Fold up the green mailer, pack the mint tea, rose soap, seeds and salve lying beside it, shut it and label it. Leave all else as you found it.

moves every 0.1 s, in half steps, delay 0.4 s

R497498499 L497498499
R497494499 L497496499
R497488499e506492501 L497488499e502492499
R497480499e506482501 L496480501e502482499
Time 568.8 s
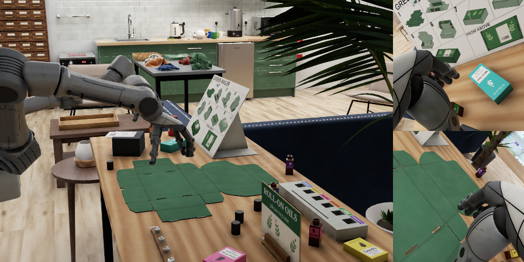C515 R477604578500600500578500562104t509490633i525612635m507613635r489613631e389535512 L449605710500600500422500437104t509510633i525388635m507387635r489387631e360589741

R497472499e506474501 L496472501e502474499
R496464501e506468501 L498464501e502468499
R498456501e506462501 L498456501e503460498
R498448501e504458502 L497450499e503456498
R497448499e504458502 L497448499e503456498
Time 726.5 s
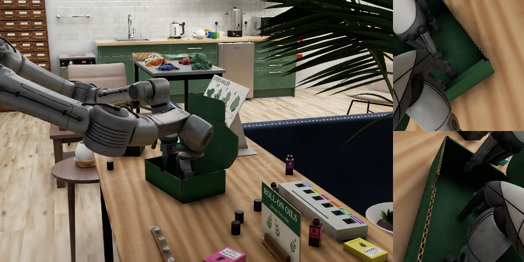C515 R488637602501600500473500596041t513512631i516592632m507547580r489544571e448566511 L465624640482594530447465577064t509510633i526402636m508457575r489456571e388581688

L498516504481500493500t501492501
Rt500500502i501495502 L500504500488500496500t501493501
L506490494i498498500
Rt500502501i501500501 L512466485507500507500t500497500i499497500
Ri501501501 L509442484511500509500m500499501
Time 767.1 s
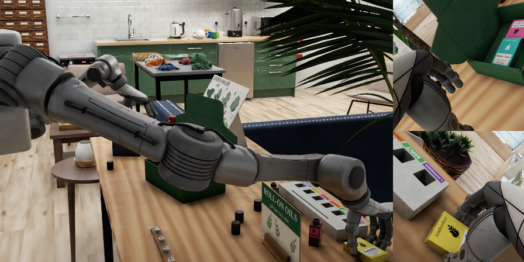C515 R596635501500600500587500550050t513516634i525581635m506581635r488581631e495564457 L445600654500600500400500502063t512489634i525410635m507410636r489409632e347597656

R489408505t500519497e503454472 L467512602499470498500
R484398508t500519497 L467512604501470497500
R482394510t500519497 L469512605502470499500
R483394511t500519497 L471512604503470501500
R483394511t500519497 L471512604503470501500
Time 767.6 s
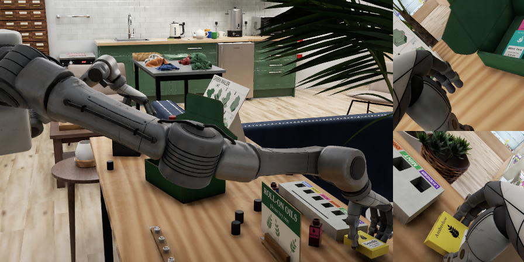C515 R596625501500600500587500550050t513515634i525581635m506581635r488581631e495558451 L442601667499600500401499489063t512489634i525410635m507410636r489409632e341595657

R477398513501498502500t499519497 L469510605502470499500
R462404523t499519497 L468510603502470499500
R446418534t499519497 L468512603503468501500e512492507
R429444545t499519497r501498500 L471512604503468501500
R418470553501498502500t499519497e493482483 L473510603502470499500
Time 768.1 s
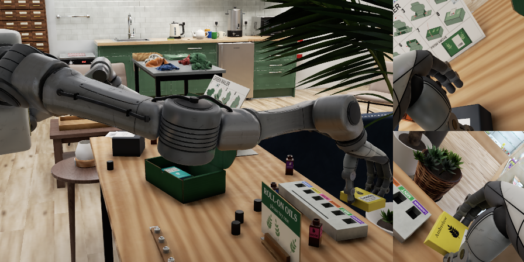C515 R592597504501600500587500550050t513516634i525581635m506581635r488581631e494545444 L434605696500600499408499462063t512489634i525410635m507410636r489409632e337593659

R411488555t499519497e492490484 L471512604502470499500
R410496556501498502500t499519497e493502490 L470510602503470501500
R411498557t499519497e500504500 L470510602503470501500
R411498557499498503500t499519497 L471510604504470499500
R408500557t498519497 L471510604504468499500
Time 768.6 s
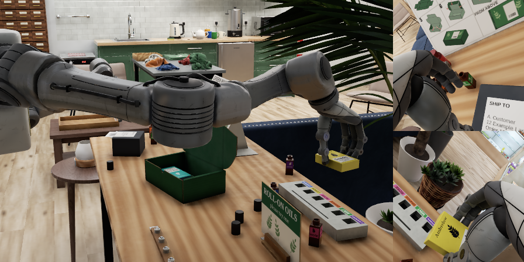C515 R575582515501600500586499551050t513516634i525581635m506581635r489581631e491538436 L426609724500600498423499437063t512489634i525410635m507410636r489409632e340589663

R408500557501498502500t498519497 L474508594503470501500
R410500556501496502500t498519497 L483504557503482501500
R410500556t498519497
R408500557t498519497
R411498557t498519497
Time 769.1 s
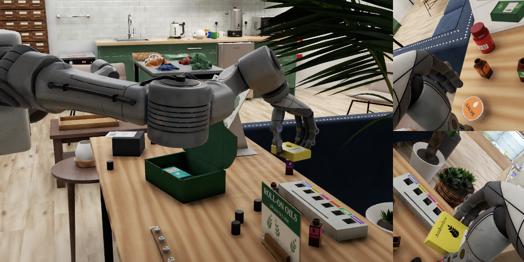C515 R550582531501600500586499551050t513516634i525581635m506581635r489581631e491540436 L419612753500600498444499417063t512489634i525410635m507410636r489409632e350580668

R414498562t498519497
R420500568499498503500t498519497
R428500575t498519497
R434498581500496500500t498519497e526524593 L499498498
R442498585t498519497i500490499e523520603
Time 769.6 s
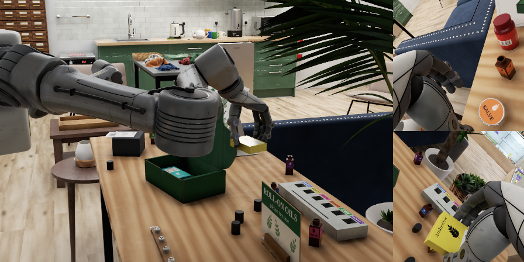C515 R526582547501600500585499553050t513516634i525581635m506581635r489581631e495547446 L417613758500600499448499415063t512489634i525410635m507410636r489409632e351579668

R448498588t497519497e519518608
R452500590501498502500t497519497
R452504590t497519497m500495499
R454516586t497519496
R459534578500498500500t497519496
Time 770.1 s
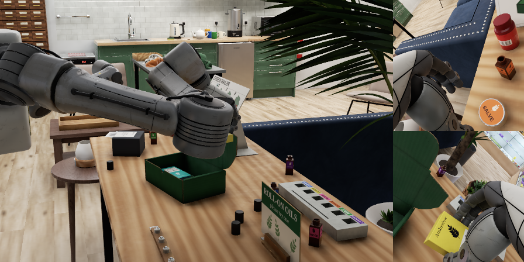C515 R508582569501600500584500554050t513516634i525581635m506581635r489581631e502553472 L417613758500600500448500415063t512489634i525410635m507410636r489409632e351579668

R468560560t497519496
R476582543t497518497e480546538
R485596527t497518497e478552517
R488594518503498501500t497518497e478552507
R493558507t497518497e487532502
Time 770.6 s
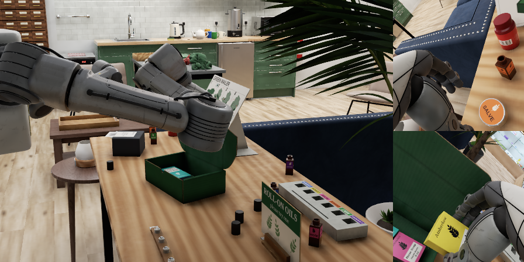C515 R496588593500600499583501555050t513516634i525581636m507582636r489582631e500561498 L417613758500600500448500415063t512489634i525410635m507410636r489409632e351579668

Rt497518497
R499500496502500499500t497518497
Rt497518497
Rt497518497
Rt497518497
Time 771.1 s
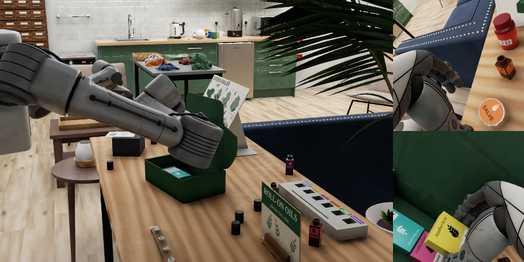C515 R493608600499600499583501556050t513516634i525581636m507582636r489582631e496570500 L417613758500600500448500415063t512489634i525410635m507410636r489409632e351579668

R501500494t497518497
R503500493t497518497r499497499 L501496494
Rt497518497
Rt497518497
Rt497518497
Rt497518497i499490498
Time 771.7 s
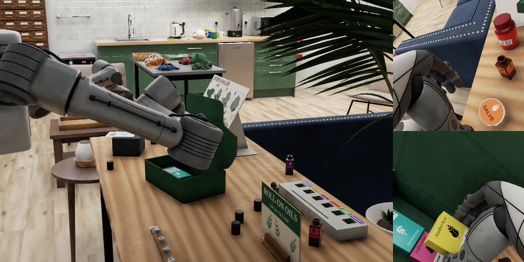C515 R493608600500600500583500556050t513516634i525581636m507582636r489582631e496570499 L417613758500600499448500415063t512489634i525410635m507410636r489409632e351580668

R499512498t497518497
R498542497t497518497
R499562496t497519497
R501560497t496519497r501498500
R499552498t496519497
R499542498t496519497e491516497
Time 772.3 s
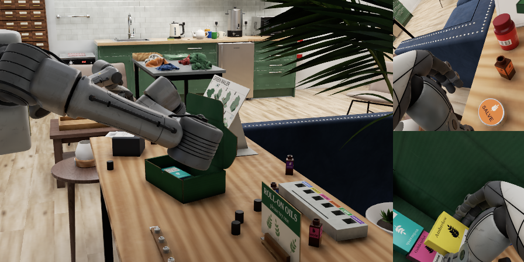C515 R493611600500600500583500556050t513515634i525581635m507581636r488581631e495573499 L417613758500600499448500415063t512489634i525410635m507410636r489409632e351580668

R499532496t496518497m500494498
R499514496t496518497
Rt496519497
R499498498t496519497m500495499
Rt496519497
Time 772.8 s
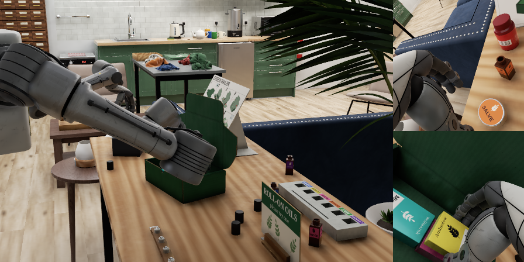C515 R493626599500600500583500556050t513515634i525581635m507581636r489582631e492579497 L418613758500600500448500415063t512489634i525410635m507410636r489409632e351579668

Rt496519497
Rt497516498i499492499m500496499
Rt498507500i500497500m500498500r500499500
Rt500499500i500501500m500501500r500501500
hold
Ri500501500m500501500r500501500
Rt500500499i500501500m500501500r500501500
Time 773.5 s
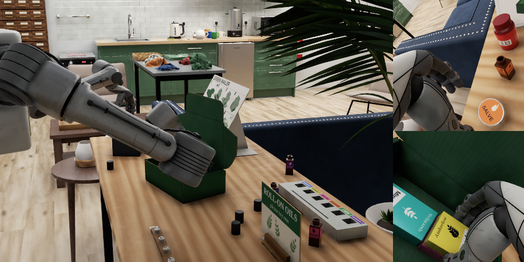C515 R493627599500600500583500556050t513515634i525581636m507581635r489582631e492579497 L418613758500600499448500415063t512489634i525410635m507410636r489409632e351579668

Rt500499500i500502500m500502500r500503500
Rt499495500i500507500m500507500r500507500
Ri500507500r500507500
Rt500498500
Rt500502500i499502500r499502500
hold
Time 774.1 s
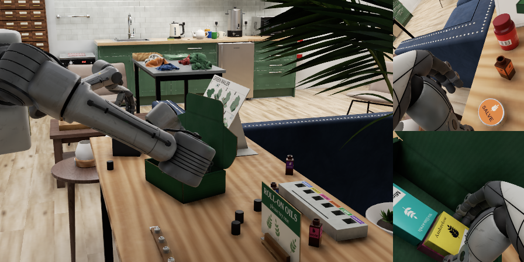C515 R493627599500600500583500556056t512512634i525584636m507584636r489585631e492579497 L418613758500600499448500415063t512489634i525410635m507410636r489409632e351579668

hold
R501460497 L517534489t500502500i500497500m500497500r500497500
R501422494 L529570483t499505500i500495500m500495500r500495500
R506410484500494500500e526452492 L525576483
R513416465500486500500e531444467 L514564488
R522440439500476500500 L504554492
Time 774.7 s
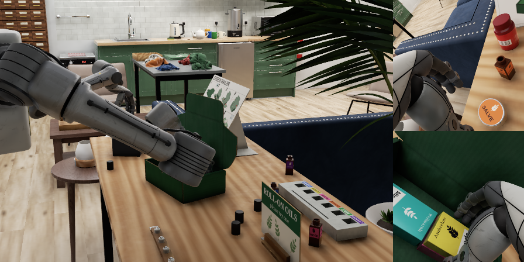C515 R493626599500600500583500556063t512511634i525591636m507590636r488591631e493578498 L418613758500600500448500415063t512489634i525409635m507410636r489409632e352581667

R532466418500468500500 L501546494
R537478408498464501500 L499524496
R538480407499464503500
R537480408501464502500e495438381 L499498498
R535480409500464500500e489428387
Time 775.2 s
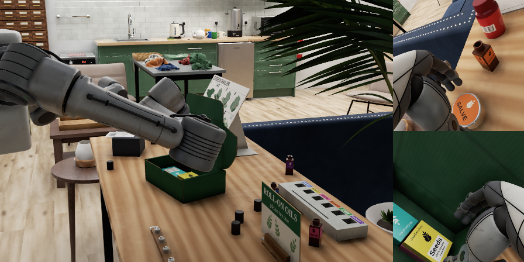C515 R497607590501600500574499567063t512511634i525591636m507590636r488591631e499566482 L423633755500600499448499415072t511494634i525405635m507405636r489404632e356586663

R537480408500464500500
R534482414499466503500
R522488447501480502500
R508494480
hold
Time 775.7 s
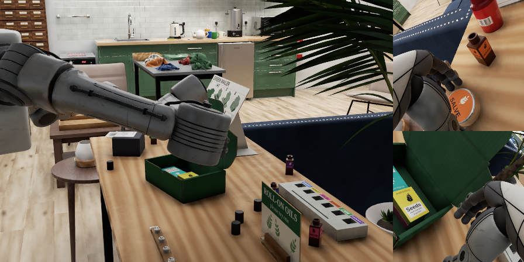C515 R507601566501600500547500588063t512511634i525591636m507590636r488591631e497548451 L423635755500600499448499415072t511494634i525405635m507405636r489404632e357586663

hold
hold
hold
hold
R496500498 L496498498
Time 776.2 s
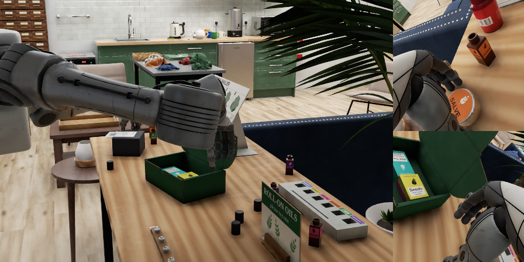C515 R511600556500600501536499593063t512511634i525591636m507590636r488591631e495542444 L423635755500600499448500415072t511494634i525405635m507405636r489404632e357586663

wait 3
Lt501496500i500503500m500503500r500503500
Lt501495500i500505500m500505500r500504500
Lt501495500i500505500m500505500r500504500
Lt501496500i500505500m500505500r500505500
Lt501496500i500505500m500505500r500505500
Lt501496500i500505500m500505500r500505500
